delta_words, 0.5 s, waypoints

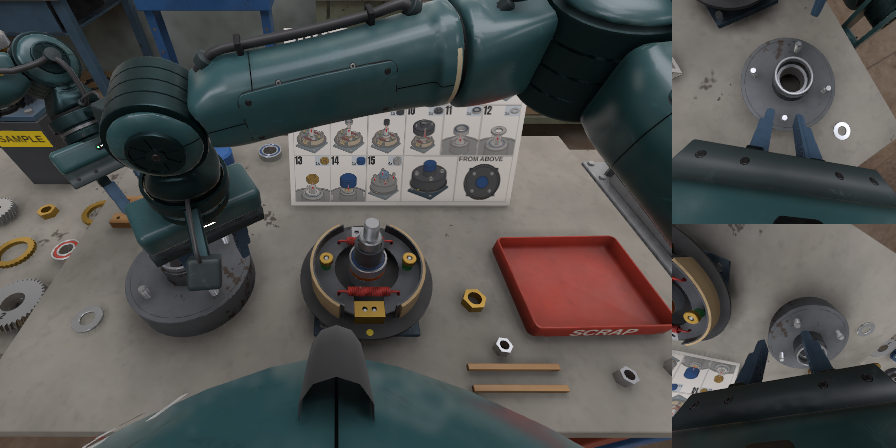R -142 324 234, -10 98 15, -83 0 -56, 47. L -269 346 327, 38 86 -34, -67 1 -74, 27. Base. Camera 452, 0 75 66, 100 0 0

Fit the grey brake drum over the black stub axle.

R left 28 down 23 near 5 tipaway 1 ccw 14 tipleft 1 L right 0
